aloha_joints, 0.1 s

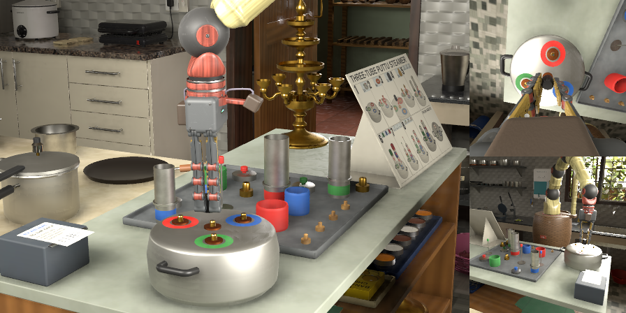R joints -41 33 23 73 0 52 22, 545 447 156, -1 -1 -100, 34 -94 1, 26. Torso joints 303. Base. Camera -154 1505 571, 50 -82 -26, -85 -52 -1
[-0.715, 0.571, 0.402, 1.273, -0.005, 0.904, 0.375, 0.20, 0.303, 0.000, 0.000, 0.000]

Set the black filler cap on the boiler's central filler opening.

[-0.718, 0.575, 0.407, 1.275, -0.007, 0.890, 0.358, 0.12, 0.304, 0.000, 0.000, 0.000]
